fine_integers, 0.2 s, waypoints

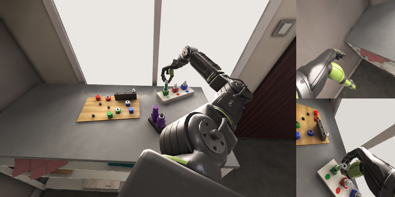R 257 -717 151, -1 4 -100, 96 -28 -2, 15, tips 15 31 124, 24 61 126, 6 61 125, -10 41 59, -22 40 54. L 580 111 232, 0 0 -100, -100 0 0, 96, tips 15 12 123, 21 -106 124, 4 -106 125, -13 -107 122, -28 -104 102. Base. Head -63 41. Camera 60 -78 574, 35 -67 -66, -89 -46 0
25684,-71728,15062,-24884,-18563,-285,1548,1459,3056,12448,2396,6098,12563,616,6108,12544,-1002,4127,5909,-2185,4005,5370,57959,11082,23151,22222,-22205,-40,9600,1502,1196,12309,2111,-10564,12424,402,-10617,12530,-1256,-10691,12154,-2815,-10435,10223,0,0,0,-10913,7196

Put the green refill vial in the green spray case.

25646,-71791,14402,-24881,-18565,-417,77,1524,3706,12285,2351,5770,12466,605,5840,12483,-1006,4136,5889,-2160,4008,5366,57965,11060,23152,22220,-22205,-22,9600,1501,1196,12309,2112,-10564,12424,402,-10617,12530,-1257,-10692,12153,-2816,-10435,10223,-1,2,-1,-10899,7195
